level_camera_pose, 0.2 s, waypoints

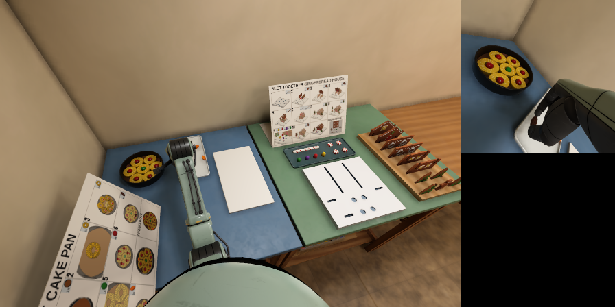R -219 709 561, 8 99 7, -49 -2 87, 12, tips 20 33 149, 21 75 150, 8 53 87, -13 48 77. Base. Camera 766, 0 74 67, 100 0 0
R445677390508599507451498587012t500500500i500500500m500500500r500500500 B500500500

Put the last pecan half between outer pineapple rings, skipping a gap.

R442675389504600505442498581000t500504500i500497500
